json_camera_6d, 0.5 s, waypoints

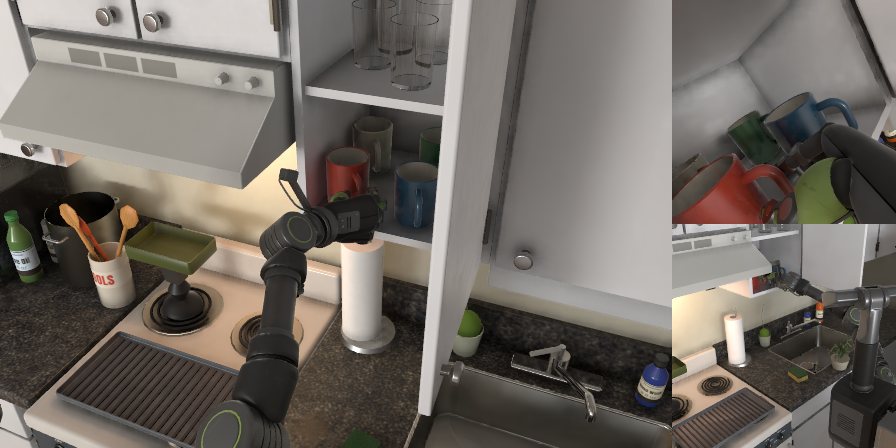R 41 -50 1100, 3 -31 95, 100 0 -3, 28, tips 16 28 113, 25 72 114, 6 73 114, -11 72 111, -28 74 99. Camera 1069, -1 -84 -55
{"arm": {"position": [0.041, -0.050, 1.100], "rotation": [-0.008, -0.949, -0.314, 1.000, 0.002, -0.031], "gripper": 0.028, "thumb": [0.016, 0.028, 0.113], "index": [0.025, 0.072, 0.114], "middle": [0.006, 0.073, 0.114], "ring": [-0.011, 0.072, 0.111], "little": [-0.028, 0.074, 0.099]}}

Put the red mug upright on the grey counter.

{"arm": {"position": [0.039, -0.050, 1.099], "rotation": [-0.008, -0.949, -0.315, 0.999, 0.002, -0.032], "gripper": 0.029, "thumb": [0.016, 0.028, 0.113], "index": [0.025, 0.072, 0.114], "middle": [0.006, 0.072, 0.114], "ring": [-0.011, 0.072, 0.111], "little": [-0.028, 0.074, 0.099]}}
